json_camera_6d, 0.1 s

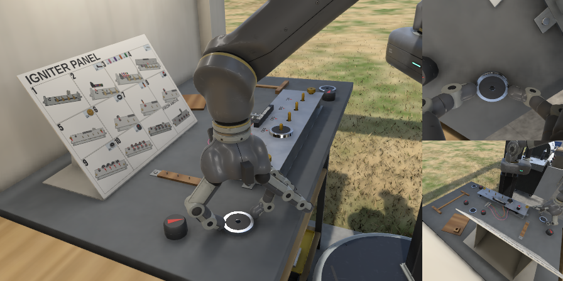R 49 145 620, 9 88 46, 95 -22 24, 49, tips 0 -38 160, 30 124 157, 0 34 161, -30 124 158. Base. Camera 428, -8 -89 -46
{"arm": {"position": [0.049, 0.145, 0.620], "rotation": [-0.311, -0.417, 0.854, 0.946, -0.220, 0.237], "gripper": 0.049, "thumb": [0.000, -0.038, 0.160], "index": [0.030, 0.124, 0.157], "middle": [0.000, 0.034, 0.161], "ring": [-0.030, 0.124, 0.158]}, "base": [0.000, 0.000, 0.000]}

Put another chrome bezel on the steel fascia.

{"arm": {"position": [0.050, 0.146, 0.621], "rotation": [-0.311, -0.417, 0.854, 0.946, -0.220, 0.237], "gripper": 0.044, "thumb": [0.000, -0.037, 0.158], "index": [0.030, 0.124, 0.157], "middle": [0.000, 0.030, 0.160], "ring": [-0.030, 0.124, 0.157]}, "base": [0.000, 0.000, 0.000]}
